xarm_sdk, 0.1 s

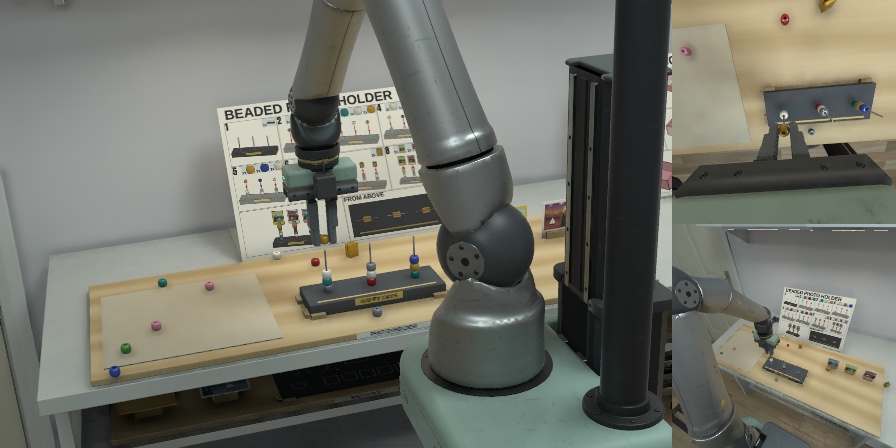R 168 -378 132, 0 0 -100, -100 -3 0, 15. Base. Camera 416 990 682, -18 -92 -36, -97 22 -6
arm.set_servo_cartesian([168.5, -378.1, 131.8, -179.9, 0.1, -88.1])
arm.set_gripper_position(118)
base.move(0.0, 0.0, 0.0)

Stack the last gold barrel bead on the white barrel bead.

arm.set_servo_cartesian([168.5, -378.1, 129.9, -179.9, 0.0, -88.1])
arm.set_gripper_position(80)
